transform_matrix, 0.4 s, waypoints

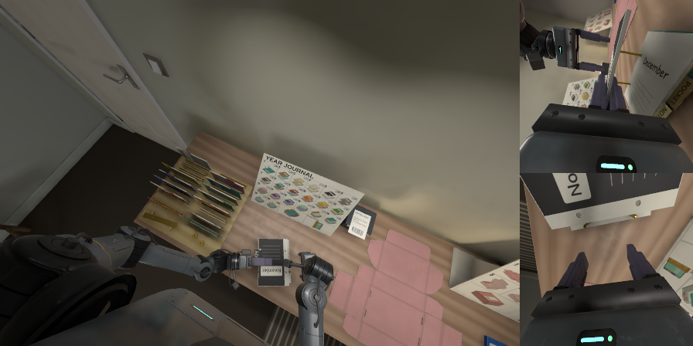R 244 -156 100, -2 3 -100, 88 48 0, 71. L 190 -26 98, 47 -88 -8, -4 7 -100, 8. Base. Head 29 68. Camera 210 27 981, 33 18 -93, 48 -88 0
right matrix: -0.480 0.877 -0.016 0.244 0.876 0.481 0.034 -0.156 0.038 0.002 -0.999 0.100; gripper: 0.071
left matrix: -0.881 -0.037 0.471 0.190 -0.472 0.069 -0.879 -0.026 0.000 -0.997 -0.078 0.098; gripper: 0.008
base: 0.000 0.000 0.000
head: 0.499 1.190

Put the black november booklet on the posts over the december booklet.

right matrix: -0.473 0.881 -0.016 0.244 0.880 0.473 0.035 -0.156 0.038 0.002 -0.999 0.100; gripper: 0.031
left matrix: -0.880 -0.038 0.474 0.193 -0.476 0.071 -0.877 -0.033 -0.001 -0.997 -0.080 0.096; gripper: 0.006
